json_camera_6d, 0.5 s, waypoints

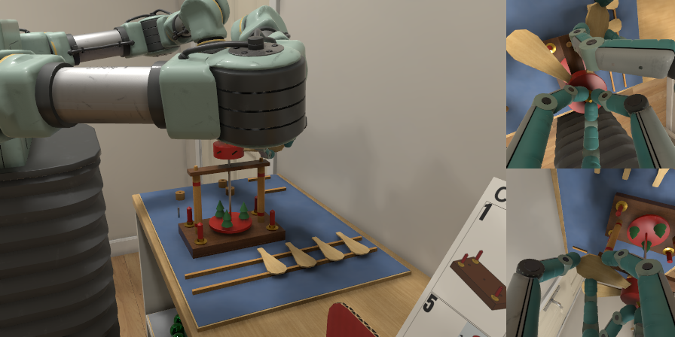R 43 -51 852, 13 66 74, -99 14 5, 33, tips 0 -23 146, 22 12 146, -22 13 146. L -49 -69 852, 18 98 9, 59 -3 -80, 7, tips 0 9 145, 11 -5 146, -12 -6 146. Base. Camera 447, 0 -95 -32
{"right": {"position": [0.043, -0.051, 0.852], "rotation": [0.070, 0.737, -0.673, -0.989, 0.141, 0.052], "gripper": 0.033, "thumb": [0.000, -0.023, 0.146], "index": [0.022, 0.012, 0.146], "middle": [-0.022, 0.013, 0.146]}, "left": {"position": [-0.049, -0.069, 0.852], "rotation": [0.785, -0.203, 0.586, 0.592, -0.035, -0.805], "gripper": 0.007, "thumb": [0.000, 0.009, 0.145], "index": [0.011, -0.005, 0.146], "middle": [-0.012, -0.006, 0.146]}, "base": [0.000, 0.000, 0.000]}

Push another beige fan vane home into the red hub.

{"right": {"position": [0.043, -0.051, 0.853], "rotation": [0.084, 0.737, -0.671, -0.988, 0.147, 0.038], "gripper": 0.040, "thumb": [0.000, -0.027, 0.146], "index": [0.026, 0.014, 0.146], "middle": [-0.025, 0.015, 0.146]}, "left": {"position": [-0.049, -0.069, 0.852], "rotation": [0.785, -0.203, 0.585, 0.592, -0.034, -0.805], "gripper": 0.000, "thumb": [0.000, 0.007, 0.145], "index": [0.006, -0.003, 0.144], "middle": [-0.006, -0.007, 0.144]}, "base": [0.000, 0.000, 0.000]}
